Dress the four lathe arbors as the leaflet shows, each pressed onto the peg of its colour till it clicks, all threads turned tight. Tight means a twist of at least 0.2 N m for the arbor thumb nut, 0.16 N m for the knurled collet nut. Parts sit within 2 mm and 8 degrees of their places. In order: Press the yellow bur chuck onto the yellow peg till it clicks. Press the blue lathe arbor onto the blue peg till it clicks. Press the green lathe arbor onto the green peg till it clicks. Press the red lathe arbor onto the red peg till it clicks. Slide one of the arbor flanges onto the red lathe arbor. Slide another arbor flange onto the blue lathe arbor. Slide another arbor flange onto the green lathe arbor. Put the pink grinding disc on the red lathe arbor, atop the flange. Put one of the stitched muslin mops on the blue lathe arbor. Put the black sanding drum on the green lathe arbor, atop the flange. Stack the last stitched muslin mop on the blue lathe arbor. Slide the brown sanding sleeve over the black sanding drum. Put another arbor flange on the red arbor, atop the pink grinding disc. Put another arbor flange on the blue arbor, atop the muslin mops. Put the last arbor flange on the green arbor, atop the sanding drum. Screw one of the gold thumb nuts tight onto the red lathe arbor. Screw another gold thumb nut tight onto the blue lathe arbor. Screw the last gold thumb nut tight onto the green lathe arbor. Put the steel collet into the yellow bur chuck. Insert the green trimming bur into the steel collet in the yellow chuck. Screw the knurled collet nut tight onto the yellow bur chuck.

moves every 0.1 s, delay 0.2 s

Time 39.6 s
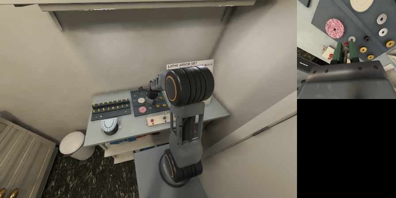C549 R502643361482598509541499591017e527540298

R510503455500493500500
R509504463500495500500
R505504478499497500500
R502503491
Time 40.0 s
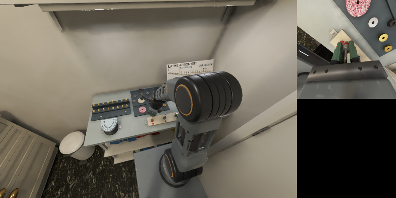C549 R507645342481598507532499595017e531535284

hold
hold
hold
hold
R500500500
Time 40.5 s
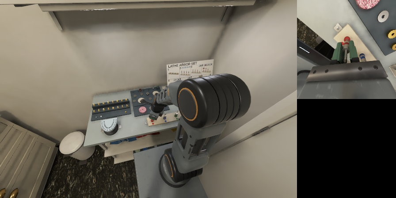C549 R508646338481598506530500595017e532534280

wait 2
R501504500
R501507500
R500509500
R500507500
R500504500
